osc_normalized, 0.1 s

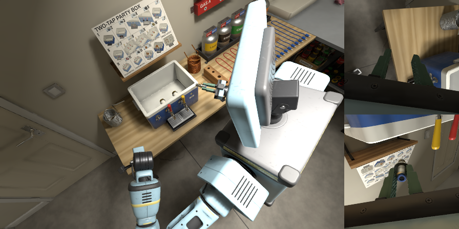R 416 -161 265, 91 40 9, -39 91 -11, 20. L 404 410 307, 48 10 -87, 74 -58 34, 41. Base. Camera 67 345 1079, 41 -26 -87, -74 -65 -16

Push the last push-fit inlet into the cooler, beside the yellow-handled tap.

[-0.007, 0.004, -0.102, 0.026, 0.023, -0.181, 1.00, 0.000, 0.000, 0.000, 0.000, 0.000, 0.000, 0.26, 0.000, 0.000, 0.000]
